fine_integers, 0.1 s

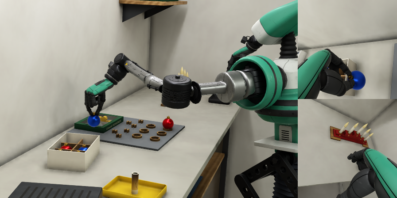R 471 -239 236, 0 0 -100, 100 0 0, 96, tips 15 -12 123, 21 106 124, 4 106 125, -13 107 122, -28 104 102. L 507 570 142, 1 3 -100, -35 -94 -3, 1, tips 15 -34 124, 17 -58 125, 7 -44 65, -10 -42 58, -22 -41 53. Base. Camera -927 1533 609, 74 -64 -23, -65 -76 4
47077,-23892,23644,-22210,-22210,-4,9600,1497,-1202,12307,2111,10563,12425,396,10632,12533,-1253,10667,12163,-2814,10435,10223,50661,57049,14200,-30579,5508,-81,130,1532,-3448,12413,1656,-5755,12505,671,-4402,6542,-1006,-4220,5815,-2173,-4089,5310,0,0,0

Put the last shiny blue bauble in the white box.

47058,-23888,23648,-22213,-22212,-1,9600,1492,-1200,12307,2113,10562,12425,393,10631,12533,-1256,10666,12164,-2816,10434,10224,49746,62382,14263,-30719,3752,-27,0,1632,-4348,12213,1756,-4955,12305,671,-4502,6442,-1012,-4235,5788,-2173,-4089,5210,-1,-3,0
